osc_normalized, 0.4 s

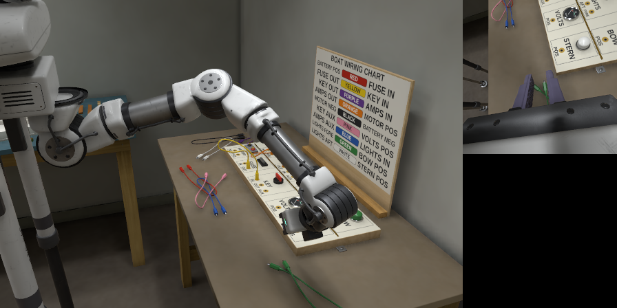R 719 -229 138, 1 72 -69, 100 -2 0, 23. Base. Camera 351 -925 700, 27 86 -43, 95 -30 -1

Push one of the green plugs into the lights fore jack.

[0.001, -0.001, -0.385, 0.000, 0.000, 0.000, 0.59, 0.000, 0.000, 0.000]
